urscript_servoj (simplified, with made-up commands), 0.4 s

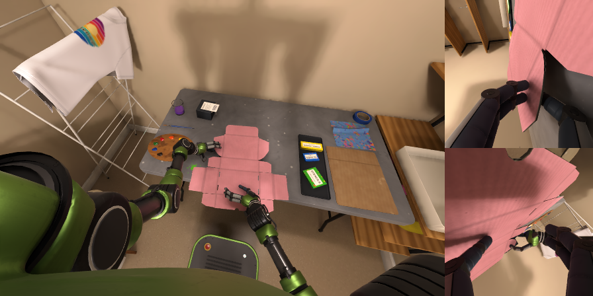R joints -34 -23 101 -31 -34 -42, 411 20 802, 50 75 -43, -58 66 48, 87, tips 0 -53 146, 12 51 146, -12 51 146. L joints 13 19 54 44 -58 -98, 658 152 816, 50 -85 -15, 11 23 -97, 2, tips 0 27 144, 12 7 143, -12 7 143. Torso joints 656. Base. Camera 97 16 1650, 54 11 -83, 21 -98 0
right: servoj([-0.5860, -0.4015, 1.7682, -0.5419, -0.5997, -0.7368])
right: rq_move(79)
right: set_thumb([0.000, -0.053, 0.146])
right: set_index([0.012, 0.051, 0.146])
right: set_middle([-0.012, 0.051, 0.146])
left: servoj([0.2248, 0.3284, 0.9374, 0.7758, -1.0077, -1.7156])
left: rq_move(250)
left: set_thumb([0.000, 0.027, 0.144])
left: set_index([0.012, 0.007, 0.143])
left: set_middle([-0.012, 0.007, 0.143])
set_torso([0.656])
set_base([0.000, 0.000, 0.0000])

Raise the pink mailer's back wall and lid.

right: servoj([-0.5916, -0.4016, 1.7675, -0.4907, -0.6237, -0.7604])
right: rq_move(42)
right: set_thumb([0.000, -0.070, 0.143])
left: servoj([0.1942, 0.2772, 1.0833, 0.7151, -1.0213, -1.5709])
left: rq_move(194)
left: set_thumb([0.000, 0.038, 0.145])
left: set_index([0.012, -0.024, 0.149])
left: set_middle([-0.012, -0.018, 0.148])
set_torso([0.655])
